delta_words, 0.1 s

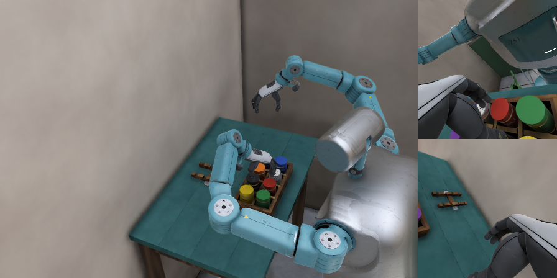R 176 960 1386, -1 100 0, -100 -1 7, 70, tips 15 4 124, 21 89 126, 4 90 125. L 120 1030 1054, 5 100 2, -97 5 -25, 56, tips 15 -11 124, 22 -82 125, 4 -82 125. Base. Camera 2004, -5 62 78, 100 8 0

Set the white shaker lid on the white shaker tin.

R right 0t500501500i500500500m500500500 L left 36 down 5 near 47 tipnear 1 cw 9 tipleft 1t500500501i500500500m500500500 B500500500
